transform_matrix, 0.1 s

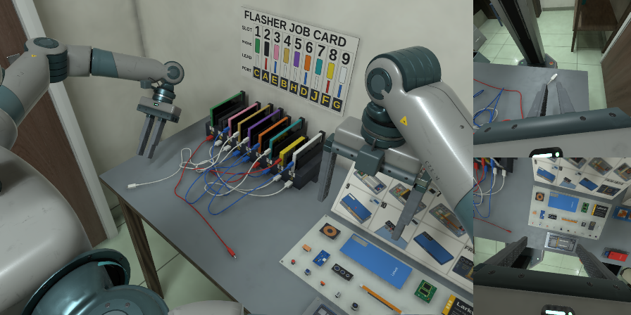R 490 -325 287, 0 0 -100, 0 -100 0, 128. L 496 332 85, -68 -14 -72, -20 98 0, 24. Base. Camera 39 -425 756, 59 50 -64, 64 -77 -1
right matrix: 1.000 0.000 -0.002 0.490 0.000 -1.000 0.000 -0.325 -0.002 0.000 -1.000 0.287; gripper: 0.128
left matrix: -0.706 -0.204 -0.678 0.496 -0.148 0.979 -0.141 0.332 0.693 0.000 -0.721 0.085; gripper: 0.024
base: 0.000 0.000 0.000

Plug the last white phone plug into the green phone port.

right matrix: 1.000 0.000 -0.001 0.490 0.000 -1.000 0.001 -0.325 -0.001 -0.001 -1.000 0.287
left matrix: -0.721 0.013 -0.693 0.480 0.009 1.000 0.009 0.329 0.693 0.001 -0.721 0.078
